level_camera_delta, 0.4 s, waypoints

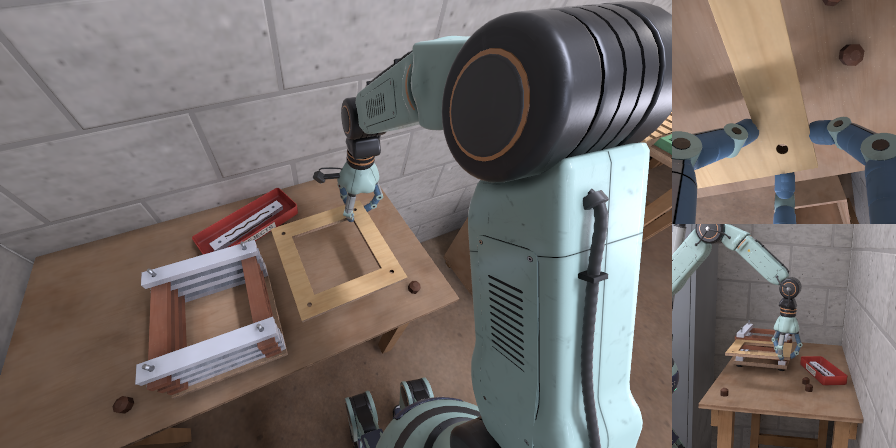R 49 534 455, -2 100 -4, 38 4 93, 43, tips 0 -31 146, 25 15 145, -25 15 145. Base. Head -13 53. Camera 681, 0 80 61, 100 0 0

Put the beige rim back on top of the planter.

R464421482500499500486t500541476i457473465m543473465 B500500500
